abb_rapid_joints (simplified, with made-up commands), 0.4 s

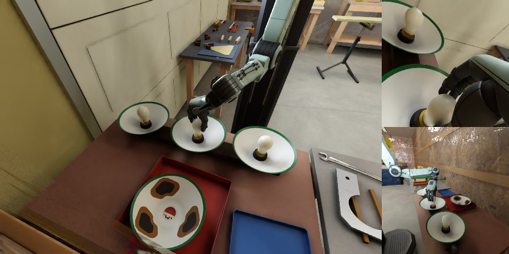R joints 19 17 80 -36 -110 107, 484 -264 954, 1 -1 -100, -69 -72 0, 51, tips 16 20 148, 31 89 150, 9 90 150, -14 52 67. Torso joints 843. Base. Camera 1023 -114 1460, -69 -23 -69, -32 95 -1
MoveAbsJ [18.7,17.2,79.8,-35.7,-110.0,106.7], v10, fine, tool0;
g_MoveTo 50.7;
Set_thumb [16.4,20.0,148.3];
Set_index [31.4,89.2,149.7];
Set_middle [8.7,90.2,149.6];
Set_ring [-13.5,51.6,67.2];
Set_torso [842.6];
Set_base [0.0,0.0,0.0];

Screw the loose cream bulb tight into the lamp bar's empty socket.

MoveAbsJ [19.0,18.8,77.3,-35.2,-112.0,109.5], v30, fine, tool0;
g_MoveTo 54.7;
Set_thumb [17.7,17.3,148.4];
Set_index [31.7,93.3,149.7];
Set_middle [8.4,94.0,149.6];
Set_ring [-13.5,51.0,67.8];
